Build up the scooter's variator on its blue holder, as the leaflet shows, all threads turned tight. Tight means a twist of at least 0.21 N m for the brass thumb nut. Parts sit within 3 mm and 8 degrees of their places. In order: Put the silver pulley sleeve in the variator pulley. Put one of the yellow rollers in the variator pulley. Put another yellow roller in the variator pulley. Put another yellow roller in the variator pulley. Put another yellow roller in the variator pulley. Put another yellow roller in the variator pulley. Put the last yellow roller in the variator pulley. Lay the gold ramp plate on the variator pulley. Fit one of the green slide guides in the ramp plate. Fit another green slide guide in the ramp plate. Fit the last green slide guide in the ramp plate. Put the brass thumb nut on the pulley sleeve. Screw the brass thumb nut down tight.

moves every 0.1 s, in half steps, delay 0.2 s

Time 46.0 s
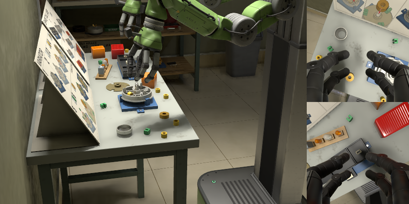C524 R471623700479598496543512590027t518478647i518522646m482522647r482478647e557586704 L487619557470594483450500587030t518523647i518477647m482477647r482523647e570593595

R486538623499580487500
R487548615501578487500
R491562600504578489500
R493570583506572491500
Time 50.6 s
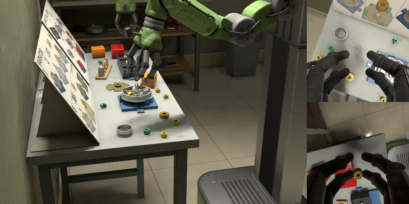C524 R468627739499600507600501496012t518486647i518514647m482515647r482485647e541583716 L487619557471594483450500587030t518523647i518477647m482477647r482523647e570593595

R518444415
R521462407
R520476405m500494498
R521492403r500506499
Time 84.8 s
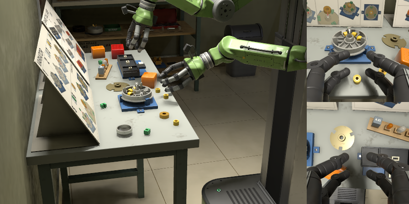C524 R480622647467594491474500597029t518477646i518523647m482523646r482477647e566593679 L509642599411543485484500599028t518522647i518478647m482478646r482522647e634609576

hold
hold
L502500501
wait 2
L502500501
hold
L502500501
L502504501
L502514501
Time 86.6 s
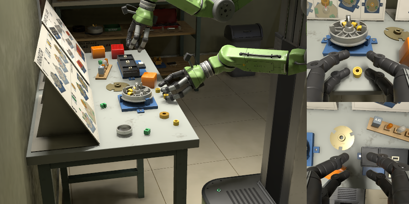C524 R480622647467594491474500597029t518477646i518523647m482523646r482477647e566593679 L509650599411542485484500599028t518522647i518478647m482478646r482522647e634610577

Lt500494500i500505500m500505500r500495500
Lt500494500i500505500
Lt500496500i500505500m500505500r500495500
Li500501500m500501500r500499500
Lt500494497i500508497m500508497r500492497
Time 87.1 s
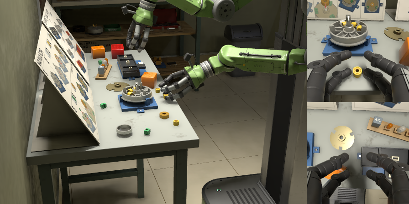C524 R480622647467594491474500597029t518477646i518523647m482523646r482477647e566593679 L509650599411543485484500599019t518517647i518482647m482482646r482518647e634610577

Lt500499500i500502500m500502500r500498500
Lt500497499i500505499m500505499r500495499
L502498501t500494498i500509497m500511496r500489496
L502490501t500502500i500499500m500502500r500499500
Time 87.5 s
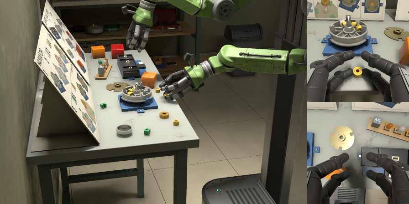C524 R480622647467594491474500597029t518477646i518523647m482523646r482477647e566593679 L509650599411543485484500599009t518512645i518487645m482485646r482515646e634610577

L502484501t500504501i500496501r500499500
L502486501t500505502m500501501
Lm500502500r500498500
Li500499501
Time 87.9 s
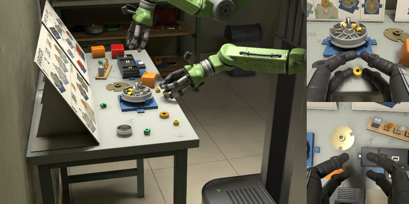C524 R480622647467594491474500597029t518477646i518523647m482523646r482477647e566593679 L509648599411542485484500599008t518513646i518489645m482484647r482516647e634610577

Lm500503499r500497500
hold
L500498500501500498500r500497499
L499496497502498490500m500504499
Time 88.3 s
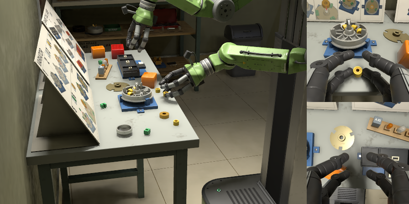C524 R480622647467594491474500597029t518477646i518523647m482523646r482477647e566593679 L509648599411543485484500599013t518514647i518486647m482484647r482516647e634610577

L497494497509496478500r500497499
L495492492521490467500r500496499
L494488487534480462500e462510539
L495488479547468460500r500496498e450514541
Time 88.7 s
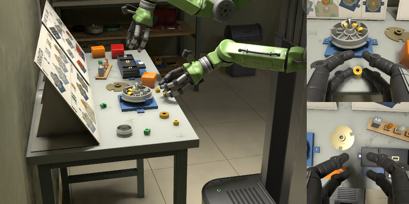C524 R480622647467594491474500597029t518477646i518523647m482523646r482477647e566593679 L509648599414549485482499598012t518514647i518486647m482485647r482515647e633610578

L497492473556456461500m500504498
L498496467557442462500m500505498r500496498
L501500464556434461500
L504500463550428459500
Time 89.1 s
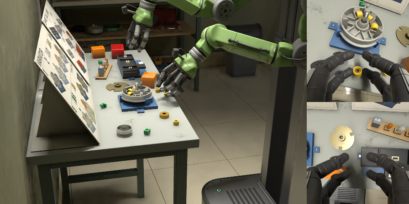C524 R480622647467594491474500597029t518477646i518523647m482523646r482477647e566593679 L508646595433574489460477589012t518514647i518486647m482485647r482515647e624612586

L505502464544426457500r500495498
L506506468538426457500m500505498
L507508471531426458500
L507508475522428459500
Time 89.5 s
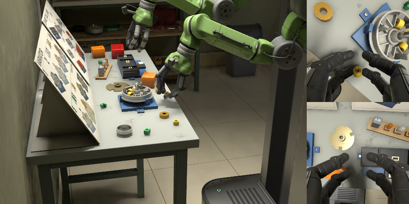C524 R480622647467594491474500597029t518477646i518523647m482523646r482477647e566593679 L509647588461592494418469548012t518514647i518486647m482485647r482515647e607612590

L507512477515434461500m500506498
L506516483510448469500
L506520485506464479500r500494499
L504516489502482490500
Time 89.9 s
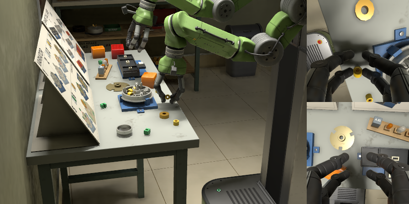C524 R480622647467594491474500597029t518477646i518523647m482523646r482477647e566593679 L511650583490600500400490498012t518514647i518486647m482485647r482515646e591609589

L504512491
L505506493r500494498
L504504495m500506498
hold
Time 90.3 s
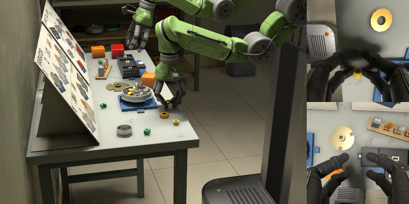C524 R480622647467594491474500597029t518477646i518523647m482523646r482477647e566593679 L511653580500600502402500482012t518514647i518486647m482485647r482515647e586608588

hold
Lt500501500i500499500
Lt500506500i500492500m500500499r500500498
Lt500507500i500490500m500498499r500502498
Li500490500m500497499r500503498
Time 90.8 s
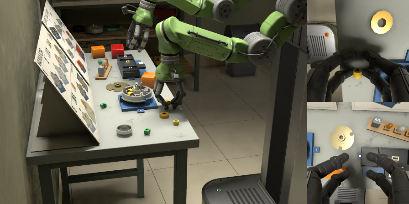C524 R480622647467594491474500597029t518477646i518523647m482523646r482477647e566593679 L512653580500600502402500482013t518515647i518486646m482485647r482515647e586608588

Lt500504500i500493500m500497499r500503499
Li500495500m500496500r500504500
Lt500503501i500497501m500497501r500503502
Lt500501500i500498500m500500501r500501501
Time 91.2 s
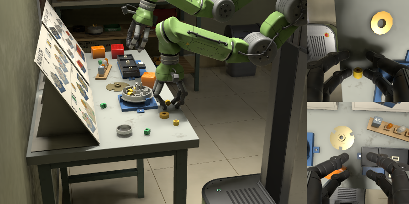C524 R480622647467594491474500597029t518477646i518523647m482523646r482477647e566593679 L512653579500600501402500482028t518521646i518477646m482482645r482518645e586608588

Lt500495499i500507499m500508499r500493499
Lt500489497i500515496m500515495r500486495
Lt500488496i500518495m500516494r500484494
Lt500504502i500497502m500493502r500506502
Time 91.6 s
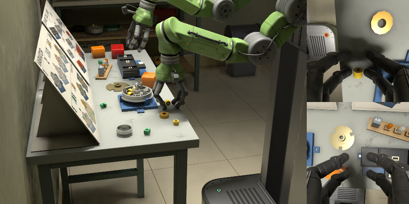C524 R480622647467594491474500597029t518477646i518523647m482523646r482477647e566593679 L512654579500600501402500482025t518519646i518479645m482484646r482517645e586608588

L502496501t500509503m500491502r500508502
L502488501m500490502r500508502
L502480501500504500500i500496501m500496501r500504501
L500470500499516504500m500500501r500500501
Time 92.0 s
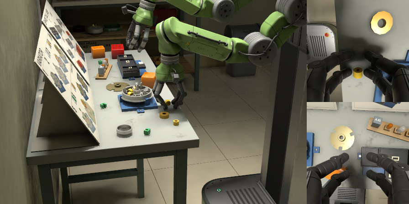C524 R480622647467594491474500597029t518477646i518523647m482523646r482477647e566593679 L512653579500600501402500482022t518519646i518481646m482480646r482520646e587608588

L497468501497536507500m500502500r500498500
L493474502496562511500
L490482503492584514500t500499500
L491488507487594517500
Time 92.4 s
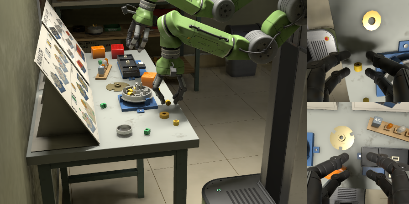C524 R480622647467594491474500597029t518477646i518523647m482523646r482477647e566593679 L511648580496600501400496499026t518521647i518479647m482478647r482521647e587607588

L492490510485596518500
L492494514481598516500
L494498515478598517500
L496504516476594517500
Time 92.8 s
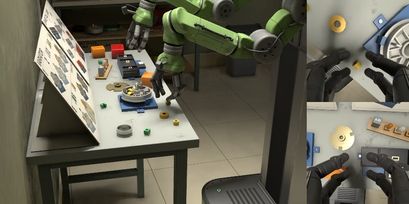C524 R480622647467594491474500597029t518477646i518523647m482523646r482477647e566593679 L508646581485599498422489562025t518520647i518479647m482479647r482521647e591606589

L499510515475584514500
L500516511481560510500
L502522505489536506500
L501520503
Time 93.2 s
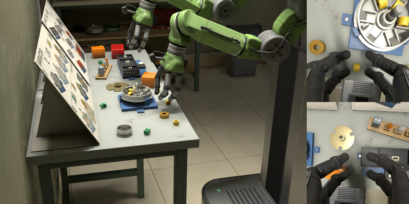C524 R480622647467594491474500597029t518477646i518523647m482523646r482477647e566593679 L507647584472596495475498597025t518520647i518479647m482479647r482521647e598607590

L502516501t500496500i500503500m500504500r500496500
Lt500495500i500505500m500506500r500494500
L504502501500500500500t500495500i500505500m500506500
Lt500496500i500505500m500505500r500495500
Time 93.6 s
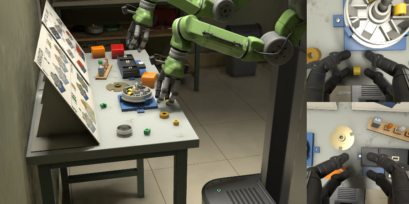C524 R480622647467594491474500597029t518477646i518523647m482523646r482477647e566593679 L507651584470595495485500599022t518518647i518480647m482480647r482519647e601609590

Lt500496499i500505498m500506498r500494498
Lt500490496i500514495m500515494r500486494
Lt500498499i500503499m500504498r500496498
Lt500503502i500498502m500500501r500500501
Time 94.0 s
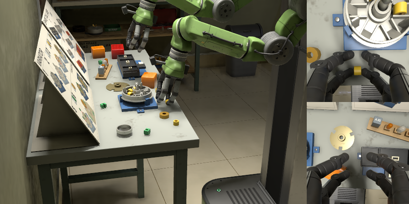C524 R480622647467594491474500597029t518477646i518523647m482523646r482477647e566593679 L507651584470595495486500599010t518512646i518487646m482486647r482513646e601609590

hold
L502490501t500503501m500501500
L502482501
Lm500502499
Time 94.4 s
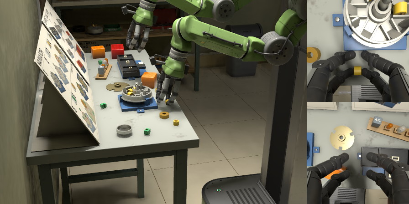C524 R480622647467594491474500597029t518477646i518523647m482523646r482477647e566593679 L507651584470595495485500599009t518513647i518488646m482486647r482514647e601609590

Lr500498499
hold
Lm500502499
Lr500498499
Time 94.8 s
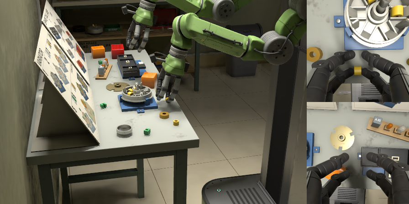C524 R480622647467594491474500597029t518477646i518523647m482523646r482477647e566593679 L507649584470595495485500599010t518513646i518487647m482486647r482514647e600608590

L500494500501496498500r500497499
L499488497503488497500
L491476495505472493500m500503499
L482462491508444486500
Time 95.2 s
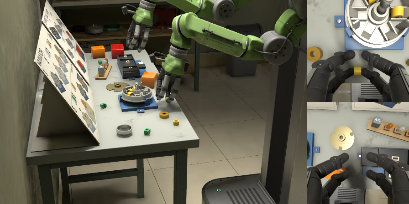C524 R480622647467594491474500597029t518477646i518523647m482523646r482477647e566593679 L507648584471596495483500599010t518513646i518487647m482486647r482514647e600608590

L470450489510422480500
L462450488508412479500r500497499
L456454487503406480500
L449462487499402480500
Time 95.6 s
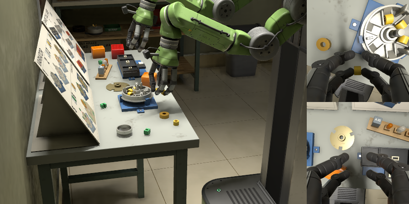C524 R480622647467594491474500597029t518477646i518523647m482523646r482477647e566593679 L503640582484598491444498583010t518513646i518487647m482486647r482514647e589604590

Re498502499 L445468487495400481500m500504499e387430497
L444482489489406483500r500496499
L452496492486416486500
L465518495487430489500
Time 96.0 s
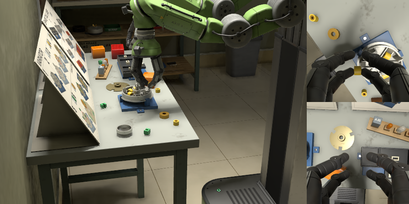C524 R480622647467594491474500597029t518477646i518523647m482523646r482477647e566594679 L492633579506599486405510528010t518513646i518487647m482486647r482514647e566593589

L477526498490450494500
L492526499494474498500
L500516500r500496498
L504506501499500502500
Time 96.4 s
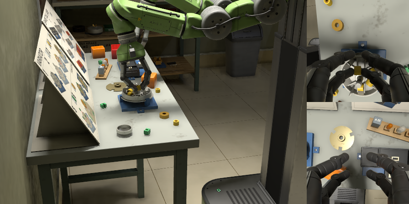C524 R480622647467594491474500597029t518477646i518523647m482523646r482477647e566594679 L485637578521596484403518483010t518513646i518487647m482486647r482513647e550586590

hold
hold
hold
L503504499499502502500m500505498
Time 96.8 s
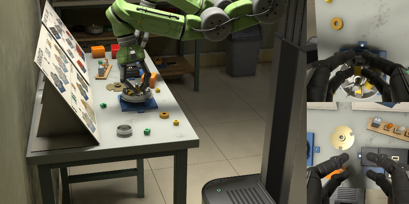C524 R480622647467594491474500597029t518477646i518523647m482523646r482477647e566594679 L485639578521596484403517482010t518513646i518487647m482486647r482513646e549587590

L501510498499504504500
L499512497r500496499
L496508499
L498506499
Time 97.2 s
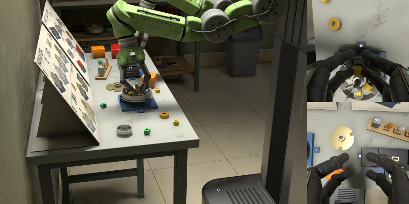C524 R480622647467594491474500597029t518477646i518523647m482523646r482477647e566594679 L485640578519597483403516483010t518513646i518487647m482487647r482513646e550589590

L502504501500500504500
L507504503499500515500r500496499
L512504502497500525500
L512502502497500520500
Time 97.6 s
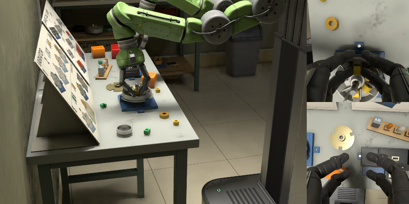C524 R480622647467594491474500597029t518477646i518523647m482523646r482477647e566594679 L484641578517597483402514483010t518513646i518487647m482486647r482513646e550590590

hold
Lm500505499
hold
hold
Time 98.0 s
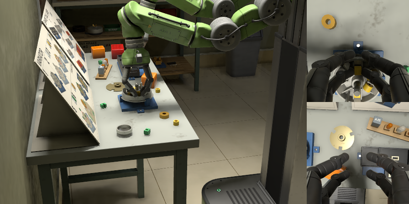C524 R480622647467594491474500597029t518477646i518523647m482523646r482477647e566594679 L485642578506598481401503483010t518513646i518487647m482487646r482514647e557596590

Lt500501500i500499500m500504498r500497498
Lt500504500i500495500m500500498r500501498
hold
L503500499499500502500i500497500m500499499r500501499
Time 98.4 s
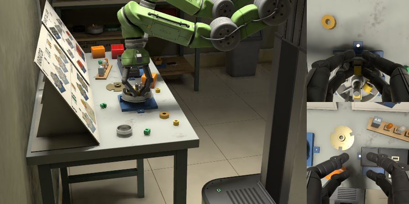C524 R480622647467594491474500597029t518477646i518523647m482523646r482477647e566594679 L485642578506598481402503483011t518514646i518487647m482487647r482514647e557596590

Lm500498500r500501500
Lm500498500r500502500
Lm500497501r500502501
Lm500497501r500503501
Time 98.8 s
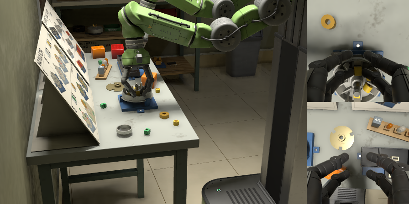C524 R480622647467594491474500597029t518477646i518523647m482523646r482477647e566594679 L485642578506598481402502483018t518517646i518483647m482486645r482515645e558596590

Lm500496501
Lm500496502
Lm500495502r500504502
hold
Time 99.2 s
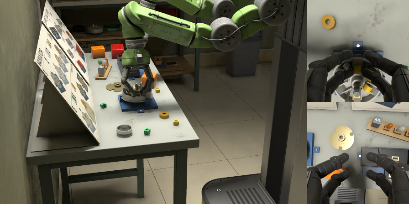C524 R480622647467594491474500597029t518477646i518523647m482523646r482477647e566594679 L485642578506598481402502483018t518517646i518483647m482485645r482515645e558596590

Lm500495502
Rt500499501i500501500 Lr500505502
Rt500491503i500509502m500508503r500492502 Lm500495501
Rt500478504i500526504m500525505r500475504 Lm500495501
Rt500463502i500541502m500540502r500459502 Lm500494501r500506502
Rt500462498i500539498m500541497r500461498
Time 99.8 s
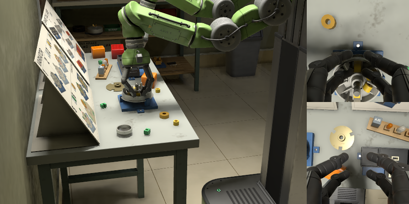C524 R480622647467594491474500597034t518475648i518525647m482525647r482475647e566594679 L485642578506598481402502483018t518517646i518483647m482484646r482515646e558596590

Rt500472496i500528495m500528495r500472495 Lr500507502
Rt500485496r500486496
Ri500506498 Lm500494502
Lr500508502
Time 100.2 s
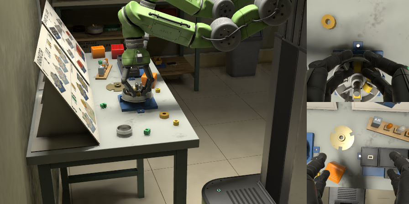C524 R480622647467594491474500597120t518432648i518568648m482569648r482432648e566594679 L485642578505598481402502483018t518517646i518483647m482484646r482515646e558596590

Rm500501500
Rt500504500i500497500m500498500r500502500 L503498499m500494502
Rt500513500i500492500m500492500r500508500 L503492499r500509502
Rt500513500i500488500m500488500r500512500 L503482497497504501500
